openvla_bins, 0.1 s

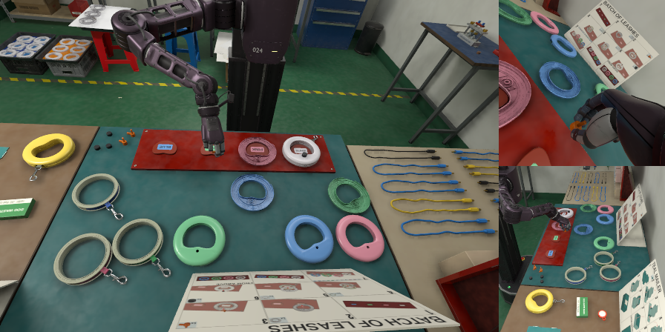R -103 -51 768, -9 63 77, 30 76 -58, 10, tips 13 30 104, 20 53 105, 6 52 105, -8 35 50, -18 34 45. Base. Camera 648, 10 -63 -77

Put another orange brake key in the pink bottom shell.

146 127 131 128 127 127 0 128 128 128 128 128 128 128 128 128 128 128 128 128 128 128 128 128 128
